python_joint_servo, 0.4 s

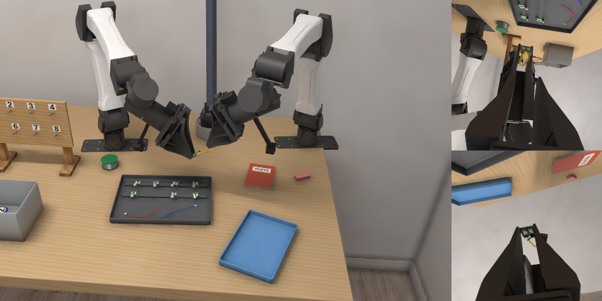R joints 26 -17 130 19 50 -28, 313 -74 980, 23 83 -51, -96 29 4, 17. L joints 34 13 86 55 37 -57, 333 -17 1027, -22 -81 -54, 97 -25 -1, 26. Camera 1278 -79 1646, -82 8 -56, 8 100 3
right.servo_j([0.447, -0.297, 2.276, 0.331, 0.865, -0.493])
right.gripper.move(0.017)
left.servo_j([0.586, 0.234, 1.494, 0.952, 0.649, -1.002])
left.gripper.move(0.026)

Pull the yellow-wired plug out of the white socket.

right.servo_j([0.447, -0.293, 2.271, 0.336, 0.853, -0.501])
right.gripper.move(0.014)
left.servo_j([0.586, 0.236, 1.494, 0.943, 0.649, -1.002])
left.gripper.move(0.020)
